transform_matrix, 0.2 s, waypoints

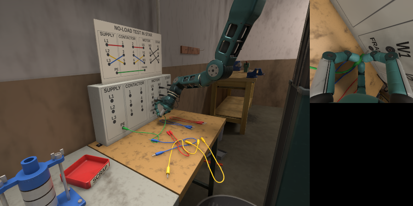R 542 -73 54, 64 -2 -77, 36 -87 33, 10, tips 0 -14 136, 10 6 135, -12 7 136. Base. Camera 45 667 381, 55 -79 -27, -82 -57 -4
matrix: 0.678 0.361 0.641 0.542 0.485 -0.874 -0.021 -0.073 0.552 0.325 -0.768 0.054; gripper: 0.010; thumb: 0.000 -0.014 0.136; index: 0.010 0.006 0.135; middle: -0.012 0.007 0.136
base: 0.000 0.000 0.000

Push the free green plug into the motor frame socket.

matrix: 0.678 0.361 0.640 0.541 0.485 -0.874 -0.021 -0.073 0.552 0.325 -0.768 0.054; gripper: 0.000; thumb: 0.000 -0.010 0.133; index: 0.009 0.006 0.136; middle: -0.008 0.002 0.131
